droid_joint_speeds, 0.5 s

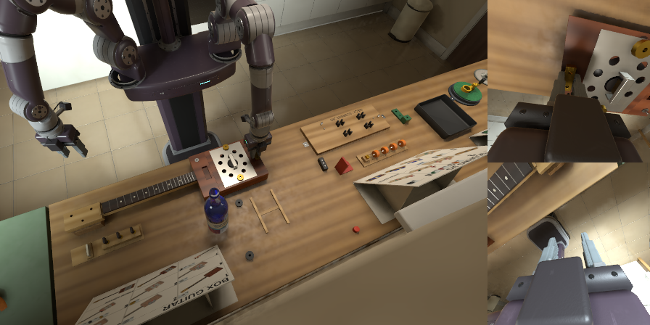R joints 52 7 36 110 0 26 -32, 250 -431 195, 0 0 -100, -35 -94 0, 48. L joints -2 32 40 92 1 17 1, 415 174 73, -1 0 -100, 0 -100 0, 17. Torso joints 733. Base. Camera 886 -131 948, -44 24 -86, 40 91 5

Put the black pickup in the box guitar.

[0.00, 0.00, 0.00, 0.00, 0.00, 0.00, 0.00, 0.49, 0.00, -0.03, -0.01, 0.02, -0.01, 0.03, 0.00, 0.51, 0.000, 0.000, 0.000, 0.000]
